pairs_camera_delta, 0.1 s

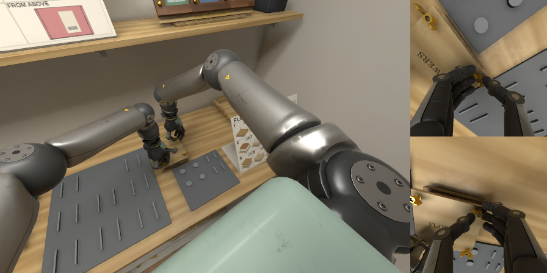R -164 6 835, -1 66 75, 66 -56 49, 13, tips 0 -16 145, 23 15 146, 0 15 147, -23 14 146. L -211 129 728, 0 66 75, -19 74 -65, 12, tips 0 16 145, 23 -14 147, 0 -14 147, -23 -14 146. Base. Head -34 49. Camera 706, 0 -66 -75

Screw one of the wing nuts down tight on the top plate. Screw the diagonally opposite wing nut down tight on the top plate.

R: position x=+0 y=+0 z=+1 rotation rx=-0.2 ry=+17.8 rz=+20.3 grip=-1 thumb thumb_x=+0 thumb_y=+0 thumb_z=+0 index index_x=+0 index_y=+0 index_z=+0 middle middle_x=+0 middle_y=+0 middle_z=+0 ring ring_x=+0 ring_y=+1 ring_z=+0 | L: position x=+0 y=+0 z=+1 rotation rx=+0.4 ry=+17.8 rz=+20.4 grip=+1 thumb thumb_x=+0 thumb_y=+0 thumb_z=+0 index index_x=+0 index_y=+0 index_z=+0 middle middle_x=+0 middle_y=+0 middle_z=+0 ring ring_x=+0 ring_y=+0 ring_z=+0 | base forward=+0 left=+0 turn_left=+0.0 | head pan=+0.1 tilt=+0.0
